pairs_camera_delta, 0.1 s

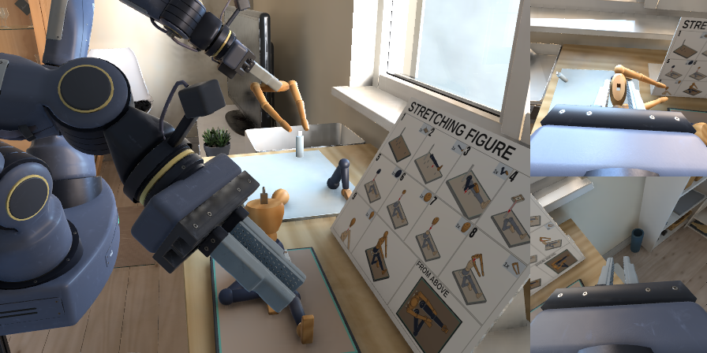R 15 91 395, 73 68 -7, -41 35 -84, 17. L 17 -197 986, 78 50 38, 18 40 -90, 30. Base. Camera 462, -2 -93 -38

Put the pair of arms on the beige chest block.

R: position x=+0 y=+0 z=+0 | L: position x=-15 y=+22 z=-52 rotation rx=-0.4 ry=+0.3 rz=+0.2 grip=-10 | base forward=+0 left=+0 turn_left=+0.0
